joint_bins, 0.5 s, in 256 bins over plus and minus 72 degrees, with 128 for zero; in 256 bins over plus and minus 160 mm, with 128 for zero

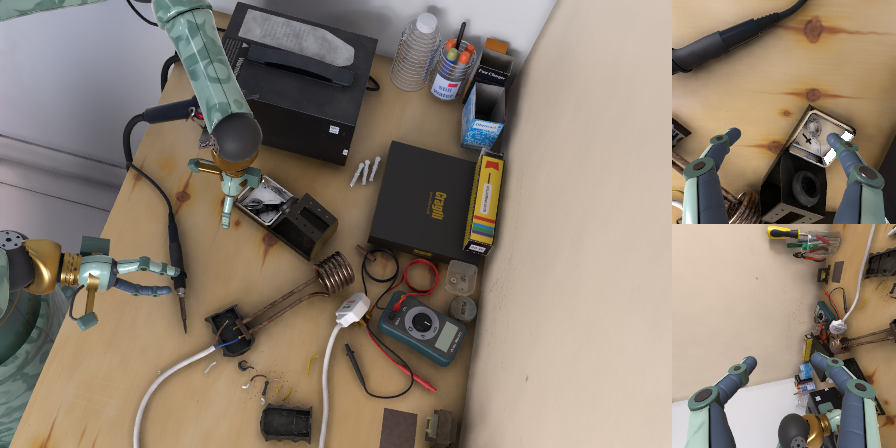R joints 120 44 -125 140 5 -73 -68, 434 -72 266, 95 23 -21, -20 -5 -98, 42, tips 0 -27 96, 0 26 97. L joints 101 38 -116 89 94 -67 -41, 451 160 72, 0 0 -100, 0 100 0, 68, tips 0 40 97, 0 -39 97. Torso joints 327. Camera 594 -419 1104, 1 50 -87, 97 22 14

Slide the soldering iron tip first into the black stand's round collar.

129 128 128 128 129 128 128 131 128 128 128 128 128 128 129 134 126 154 114 141 102 132 128 121 128 128 137 128 126
